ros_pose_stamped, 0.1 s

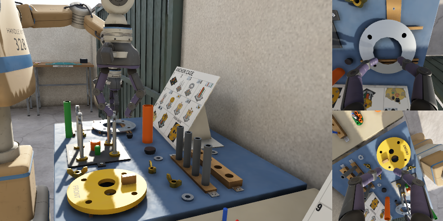R 307 -299 222, 0 0 -100, -87 50 0, 26, tips 0 -22 146, 0 21 146. L 407 254 81, -2 0 -100, -1 100 0, 45, tips 0 31 146, 0 -31 146. Base. Camera 183 -869 367, 38 89 -24, 92 -38 3
right_pose: {position: {x: 0.3072, y: -0.2989, z: 0.2216}, orientation: {x: 0.500, y: -0.866, z: 0.003, w: 0.000}}
right_gripper: {position: 0.0263}
right_thumb: {thumb_x: 0.0000, thumb_y: -0.0215, thumb_z: 0.1455}
right_index: {index_x: 0.0000, index_y: 0.0214, index_z: 0.1463}
left_pose: {position: {x: 0.4066, y: 0.2541, z: 0.0806}, orientation: {x: 0.004, y: -1.000, z: -0.001, w: 0.011}}
left_gripper: {position: 0.0455}
left_thumb: {thumb_x: 0.0000, thumb_y: 0.0314, thumb_z: 0.1461}
left_index: {index_x: 0.0000, index_y: -0.0307, index_z: 0.1464}
base: {forward: 0.0000, left: 0.0000, turn_left: 0.000}

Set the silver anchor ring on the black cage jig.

right_pose: {position: {x: 0.3073, y: -0.2990, z: 0.2216}, orientation: {x: 0.500, y: -0.866, z: 0.002, w: 0.000}}
right_gripper: {position: 0.0264}
right_thumb: {thumb_x: 0.0000, thumb_y: -0.0216, thumb_z: 0.1455}
left_pose: {position: {x: 0.4065, y: 0.2543, z: 0.0694}, orientation: {x: 0.004, y: -1.000, z: -0.001, w: 0.011}}
left_gripper: {position: 0.0459}
left_thumb: {thumb_x: 0.0000, thumb_y: 0.0311, thumb_z: 0.1461}
left_index: {index_x: 0.0000, index_y: -0.0311, index_z: 0.1470}
base: {forward: 0.0002, left: 0.0000, turn_left: 0.000}
